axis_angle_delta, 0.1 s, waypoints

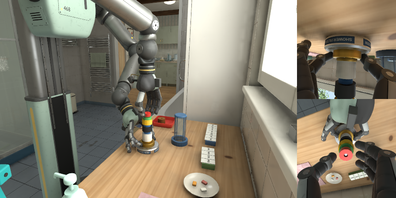R 520 -89 162, 0 0 -100, 21 98 1, 40, tips 0 -30 145, 23 26 147, 0 27 146, -23 26 146. L 511 -88 35, 70 -34 -62, 43 90 0, 52, tips 0 37 144, 23 -78 145, 0 -33 146, -23 -78 145. Base. Camera 773 -702 385, -36 90 -25, 93 38 0

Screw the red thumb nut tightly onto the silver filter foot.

right position: 0.0 0.0 0.0; rotation: -0.01 0.00 1.00 16.2; gripper: 3.9; thumb: 0.0 0.1 0.0; index: 0.0 0.0 -0.1; middle: 0.0 0.0 0.0; ring: 0.0 0.0 0.0
left position: -0.1 0.1 -0.3; rotation: 0.83 0.46 -0.32 0.3; gripper: 3.8; thumb: 0.0 -3.2 -1.0; index: 0.0 0.0 0.0; middle: 0.0 4.5 -1.9; ring: 0.0 0.0 0.0
base: 0.0 -0.1 0.0
